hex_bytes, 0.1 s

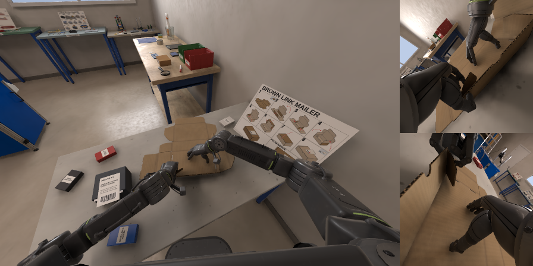R -7 597 363, -2 100 2, -97 -3 24, 81, tips 13 -8 103, 18 90 104, 3 90 105, -10 89 102, -23 88 86. L -107 557 264, 1 99 13, -10 13 -99, 14, tips 13 -21 93, 14 -57 94, 5 -37 57, -8 -34 52, -17 -33 47. Base. Camera 610, 0 74 68, 100 0 0

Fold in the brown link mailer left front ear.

80080080080080080000080080080080080080080080080080080080080080080082280A808800800800FFF800800800800800800800800800800800800800800800800800800
